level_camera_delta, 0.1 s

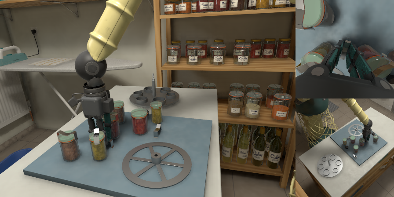R -167 355 582, 0 100 0, 30 0 95, 20. Base. Camera 410, -2 37 93, 100 6 0

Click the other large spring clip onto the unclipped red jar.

R500500500500500500500 B500500500
